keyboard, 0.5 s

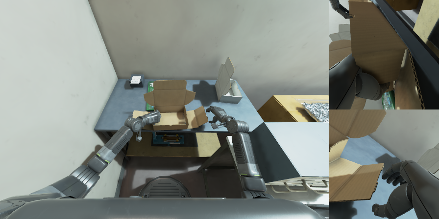R 303 602 443, -12 92 37, -11 -39 92, 58, tips 15 12 124, 21 86 126, 4 84 126, -13 86 122, -27 87 109. L -72 635 470, -4 60 80, -100 0 -4, 0, tips 16 -45 121, 20 -57 125, 5 -57 124, -13 -56 122, -28 -56 109. Base. Head 0 50. Camera 664, 0 77 64, 100 0 0

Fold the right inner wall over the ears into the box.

R> f7 i1 z3 thumb 0 -8 0 middle 0 2 0
